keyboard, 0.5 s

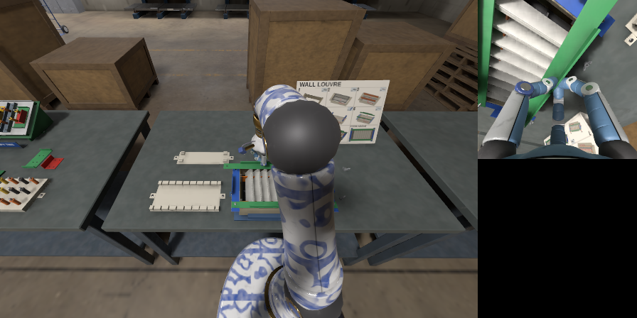R 95 553 472, 6 100 1, 0 -1 100, 0, tips 0 -7 146, 5 6 145, -5 6 145. Base. Head 0 49. Camera 1545, 0 75 66, 100 0 0

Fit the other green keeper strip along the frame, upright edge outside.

> d24 f18 w22 k2 z21
